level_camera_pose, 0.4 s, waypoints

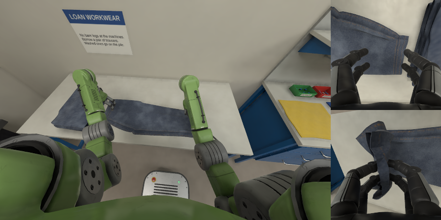R 176 590 377, 28 96 -2, -96 28 8, 2, tips 18 -12 145, 18 5 142, -18 8 144, -18 -10 144. L -408 618 451, 0 100 0, -100 0 9, 76, tips 19 46 147, 18 -46 146, -18 -46 146, -18 46 146. Base. Camera 768, 0 82 57, 100 0 0
R544648344528596498404528508002t500500500i500500500m500500500r500500500 L398654363500600500400500509076t500500500i500500500m500500500r500500500 B500500500

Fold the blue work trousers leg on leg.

R531652346528596498404528508000t500520489i500475485m500472483r500530483
